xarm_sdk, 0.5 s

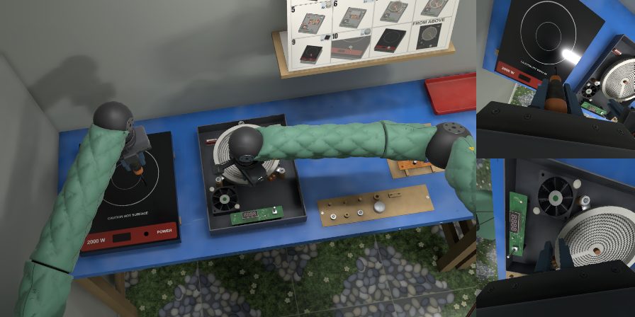R 706 184 100, 0 -1 -100, 94 35 0, 14. L 770 470 246, 0 0 -100, 15 -99 0, 29. Base. Camera 105 317 1415, 46 -8 -89, -26 -96 -5
right.set_servo_cartesian([706.3, 183.7, 99.7, -179.8, 0.4, 110.4])
right.set_gripper_position(108)
left.set_servo_cartesian([770.3, 470.1, 245.9, -180.0, 0.0, 8.4])
left.set_gripper_position(223)
base.move(0.0, 0.0, 0.0)

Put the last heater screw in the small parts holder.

right.set_servo_cartesian([751.0, 265.4, 101.0, -180.0, 0.1, 118.0])
left.set_servo_cartesian([770.2, 470.4, 245.8, -180.0, 0.0, 8.4])
left.set_gripper_position(0)
base.move(0.0, -0.1, 0.0)
